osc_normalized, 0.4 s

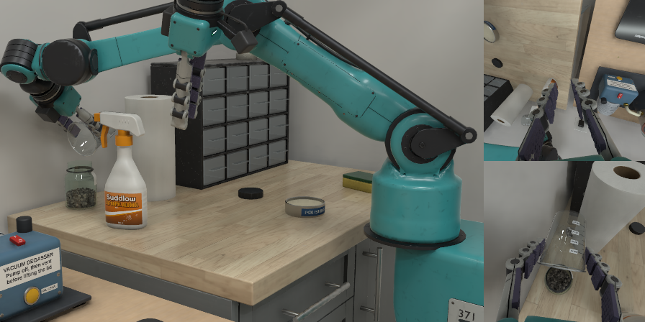R 143 -878 159, -75 -19 -63, -16 98 -10, 71. L 334 -438 259, -22 -36 -91, 91 26 -32, 27. Camera 1080 199 377, -80 -57 -20, -58 81 0

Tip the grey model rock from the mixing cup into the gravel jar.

[0.052, 0.007, 0.006, -0.023, 0.237, -0.081, -0.15, 0.000, 0.000, 0.000, 0.000, 0.000, 0.000, 0.54]
